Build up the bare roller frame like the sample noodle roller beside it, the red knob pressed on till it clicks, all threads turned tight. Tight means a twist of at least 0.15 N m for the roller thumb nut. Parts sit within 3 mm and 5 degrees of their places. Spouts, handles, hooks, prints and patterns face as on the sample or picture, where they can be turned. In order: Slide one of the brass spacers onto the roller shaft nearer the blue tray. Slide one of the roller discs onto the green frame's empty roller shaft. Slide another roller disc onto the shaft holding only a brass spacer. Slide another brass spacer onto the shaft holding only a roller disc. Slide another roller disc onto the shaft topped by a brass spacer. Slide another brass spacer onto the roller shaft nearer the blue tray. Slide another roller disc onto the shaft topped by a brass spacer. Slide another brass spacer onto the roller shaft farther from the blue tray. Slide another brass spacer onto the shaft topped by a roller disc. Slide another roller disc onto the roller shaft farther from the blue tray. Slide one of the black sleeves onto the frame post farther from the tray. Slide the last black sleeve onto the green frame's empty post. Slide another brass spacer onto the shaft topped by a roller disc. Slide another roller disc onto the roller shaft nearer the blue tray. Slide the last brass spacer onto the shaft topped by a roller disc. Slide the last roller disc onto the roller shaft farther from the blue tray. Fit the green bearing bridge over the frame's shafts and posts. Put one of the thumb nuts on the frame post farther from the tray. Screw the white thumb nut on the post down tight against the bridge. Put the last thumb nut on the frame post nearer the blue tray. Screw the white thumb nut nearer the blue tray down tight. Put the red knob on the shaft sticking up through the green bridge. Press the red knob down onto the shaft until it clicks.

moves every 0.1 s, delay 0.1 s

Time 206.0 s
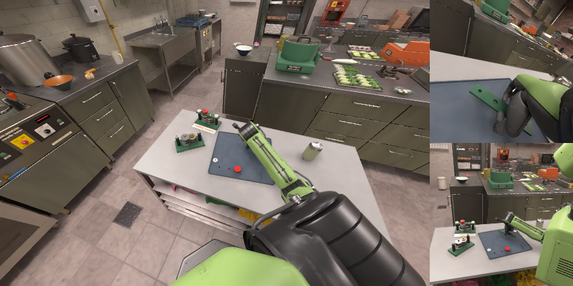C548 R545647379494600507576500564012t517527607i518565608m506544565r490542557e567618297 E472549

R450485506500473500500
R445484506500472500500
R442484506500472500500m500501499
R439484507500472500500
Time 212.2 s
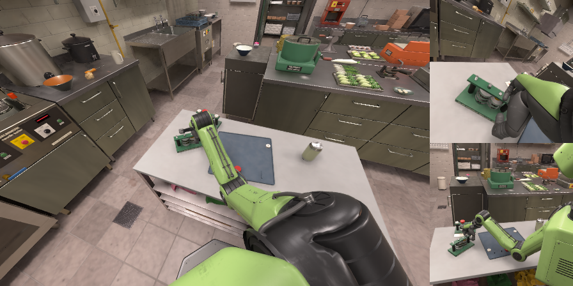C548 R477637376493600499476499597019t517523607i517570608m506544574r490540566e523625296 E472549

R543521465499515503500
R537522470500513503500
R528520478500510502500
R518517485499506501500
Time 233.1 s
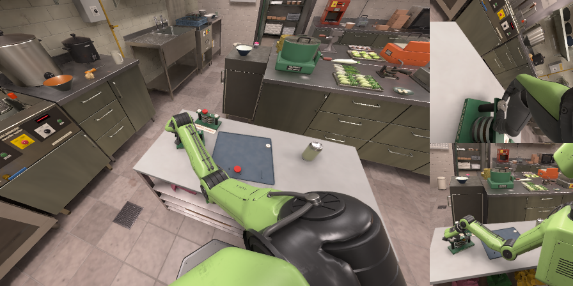C548 R449637391518589541409500541009t518530607i517567608m506544574r490540565e500612305 E472549

R500500502488515507500t501511494i502487494m500500497r500500498
R500500502488517508500t503519489i504480489r500500497
R501499501488517508500t503522488i504480488m500500497
R501499501489518509500i504479488m500500497r500500497
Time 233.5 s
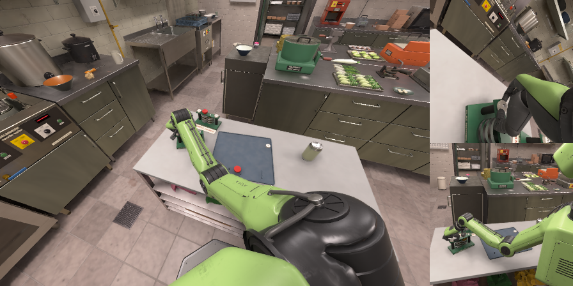C548 R449638391515597521420500560008t518531606i518565607m507544571r490540563e499608309 E472549

R501500501490518509500t503522488m500500497r500500497
R501500501491518510500m500500497
R501501500492519510500t503523486i503479487m500500497r500501497
R501501500493519511500
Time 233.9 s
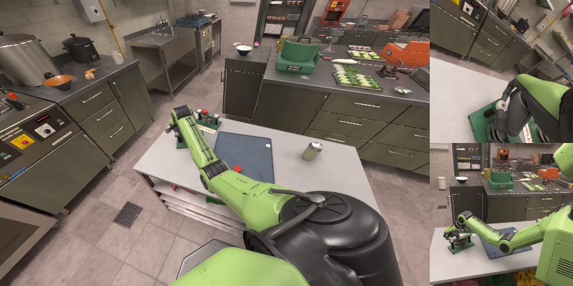C548 R449638390502600502443500582008t517531607i519564608m507544567r490540559e500607311 E472549

R501501500494518511500m500500497r500501497
R502501501494518511500
R501501501495517511500
R501501501497515510500m500501498r500501499
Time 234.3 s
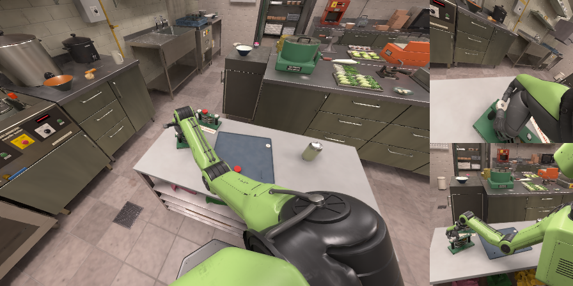C548 R449638390485599495467500594008t519531607i518564608m507544564r490541557e502609310 E472549

R500501501498509506500
R500501501
hold
hold
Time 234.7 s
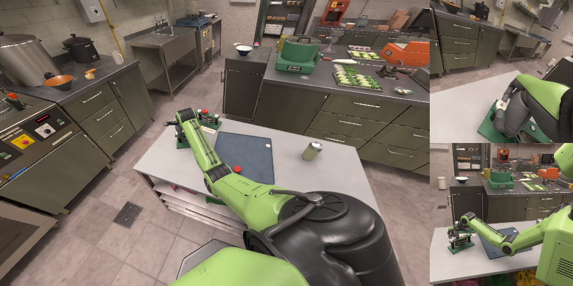C548 R449638390479598494475500597008t519531607i518564608m507545563r490542556e503611309 E472549

R500501501500500500500
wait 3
Rt501515492i503486493
Rt500503499i500497499
Rt500499500i500501500
R499502500t499497500i499503500
Rt499496500i499504500
Rt499495500i499505500m500500502r500499502
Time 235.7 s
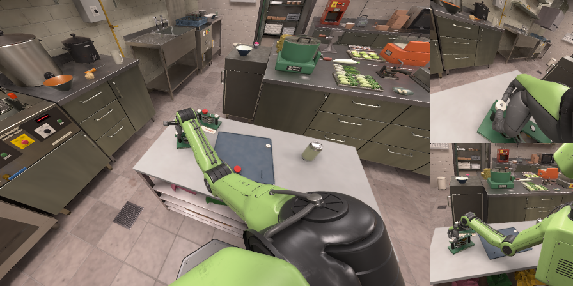C548 R449638390479598494475500597012t519529607i517566608m507545563r490542556e503611309 E472549

Rt499496500m500499506r500499505
Rm500498507r500499505
R500499500t499499500m500499507r500499506
Rm500500505r500499505
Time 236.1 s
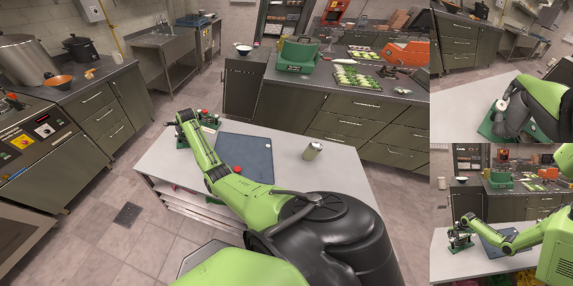C548 R449638390479598494475500597017t518524607i517570608m507543569r490541561e503611309 E472549

Rm500501504
Rr500500502
hold
hold
R499500500502493496500
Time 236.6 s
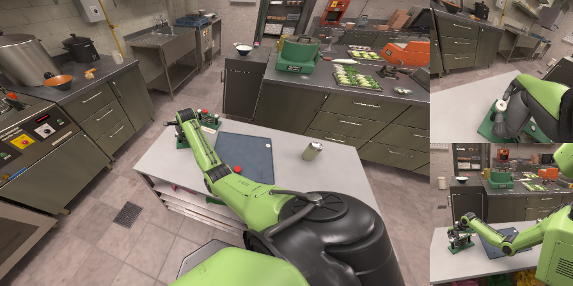C548 R449638390479598494475500597018t517524607i517570608m507544574r490540566e503611309 E472549

R499499500504487491500
R498499500504484489500
R498500500505482488500
R498500500506481489500
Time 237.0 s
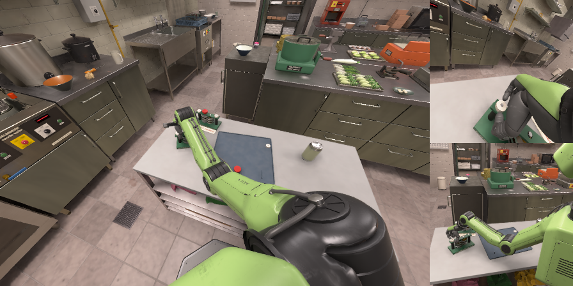C548 R449638390493600497456500590018t517524607i517570608m507544574r490540566e501608310 E472549

R499499499507482489500
R499500499508482490500
R499500499509482490500
R499500499509482490500
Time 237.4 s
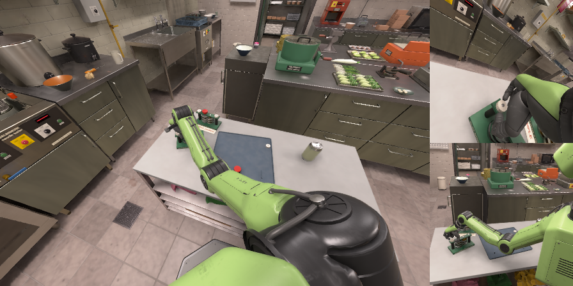C548 R449638391510599510430499572018t517524607i517570608m507544574r490540566e499608310 E472549

R499500499510482491500
R499500499512482491500
R499500499512483492500t500505499i501496500
R499500498512485493500i501495500
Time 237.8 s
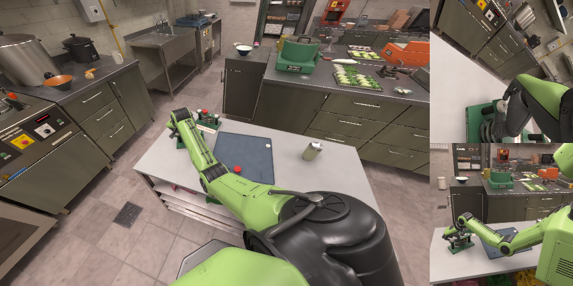C548 R449638391517594528415500553018t517524607i517570608m507544574r490540566e499610307 E472549

R500500499511488494500i501495500
R500501499507493497500t500502500i500495500
Ri499500500
Rt500502500
